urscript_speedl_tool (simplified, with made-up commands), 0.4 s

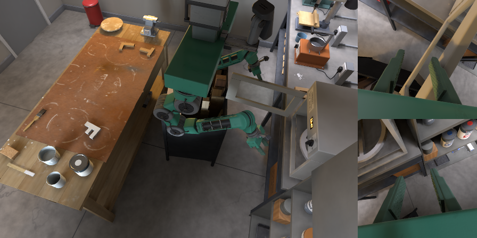R 459 1078 493, 59 74 -32, -47 0 -88, 48. L 557 1120 1057, 53 85 -1, -3 0 -100, 48. Base. Camera 1428, 0 84 54, 100 0 0

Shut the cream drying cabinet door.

right: speedl(in_tool([-0.001, -0.001, -0.001, 0.00, 0.00, 0.00]), a=5)
right: rq_move(138)
left: speedl(in_tool([-0.056, 0.233, -0.035, -0.14, 0.05, 0.21]), a=5)
left: rq_move(137)
set_base([0.000, 0.000, 0.000])
